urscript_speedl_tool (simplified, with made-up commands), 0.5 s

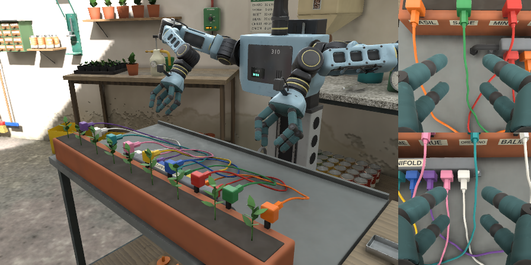R -146 291 1069, -46 75 -47, -71 1 71, 36, tips 19 -26 131, 19 26 131, -19 26 131, -19 -26 131. L 167 283 705, -47 76 -46, -70 0 71, 36, tips 19 27 131, 19 -26 131, -19 -26 131, -19 26 131. Base. Camera 478, -1 34 94, 100 3 0

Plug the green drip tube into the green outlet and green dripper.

right: speedl(in_tool([0.013, 0.181, -0.026, -0.01, -0.14, 0.00]), a=5)
right: rq_move(172)
right: set_thumb([0.000, 0.000, 0.000])
right: set_index([0.000, 0.000, 0.000])
right: set_middle([0.000, 0.000, 0.000])
right: set_ring([0.000, 0.000, 0.000])
left: speedl(in_tool([-0.029, -0.001, -0.042, -0.01, -0.12, 0.00]), a=5)
left: rq_move(172)
left: set_thumb([0.000, 0.000, 0.000])
left: set_index([0.000, 0.000, 0.000])
left: set_middle([0.000, 0.000, 0.000])
left: set_ring([0.000, 0.000, 0.000])
set_base([0.000, 0.000, 0.000])
